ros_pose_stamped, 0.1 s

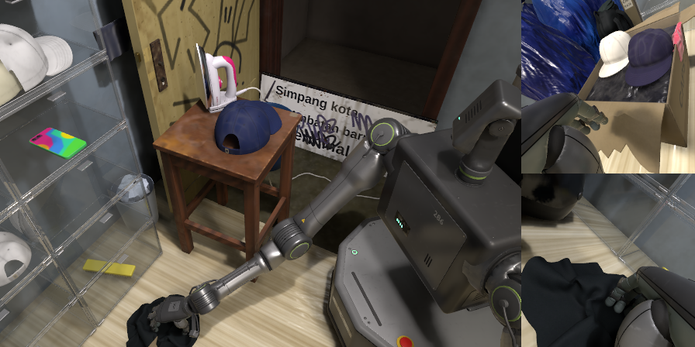R 825 -185 23, 10 -4 -99, 91 -39 11, 80, tips 18 7 148, 25 105 149, 5 105 149, -15 105 145, -32 103 131. L 567 451 337, 0 0 -100, -100 0 0, 114, tips 18 13 147, 25 -124 148, 5 -125 149, -15 -125 145, -33 -123 122. Camera 710 500 1375, -21 -69 -69, -96 28 1
right_pose: {position: {x: 0.8248, y: -0.1854, z: 0.0229}, orientation: {x: 0.833, y: 0.550, z: 0.033, w: 0.045}}
right_gripper: {position: 0.0803}
right_thumb: {thumb_x: 0.0177, thumb_y: 0.0069, thumb_z: 0.1479}
right_index: {index_x: 0.0248, index_y: 0.1052, index_z: 0.1495}
right_middle: {middle_x: 0.0045, middle_y: 0.1048, middle_z: 0.1492}
right_ring: {ring_x: -0.0149, ring_y: 0.1051, ring_z: 0.1445}
right_little: {little_x: -0.0318, little_y: 0.1028, little_z: 0.1308}
left_pose: {position: {x: 0.5671, y: 0.4512, z: 0.3372}, orientation: {x: 0.707, y: -0.707, z: 0.000, w: 0.001}}
left_gripper: {position: 0.1142}
left_thumb: {thumb_x: 0.0179, thumb_y: 0.0126, thumb_z: 0.1470}
left_index: {index_x: 0.0251, index_y: -0.1241, index_z: 0.1484}
left_middle: {middle_x: 0.0048, middle_y: -0.1245, middle_z: 0.1491}
left_ring: {ring_x: -0.0149, ring_y: -0.1253, ring_z: 0.1446}
left_little: {little_x: -0.0334, little_y: -0.1230, little_z: 0.1224}

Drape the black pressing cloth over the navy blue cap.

right_pose: {position: {x: 0.8245, y: -0.1850, z: 0.0216}, orientation: {x: 0.833, y: 0.550, z: 0.034, w: 0.046}}
right_gripper: {position: 0.0701}
right_thumb: {thumb_x: 0.0177, thumb_y: 0.0130, thumb_z: 0.1479}
right_index: {index_x: 0.0248, index_y: 0.1015, index_z: 0.1495}
right_middle: {middle_x: 0.0045, middle_y: 0.0995, middle_z: 0.1492}
right_ring: {ring_x: -0.0149, ring_y: 0.0998, ring_z: 0.1445}
right_little: {little_x: -0.0328, little_y: 0.1034, little_z: 0.1298}
left_pose: {position: {x: 0.5672, y: 0.4512, z: 0.3371}, orientation: {x: 0.707, y: -0.707, z: 0.000, w: 0.000}}
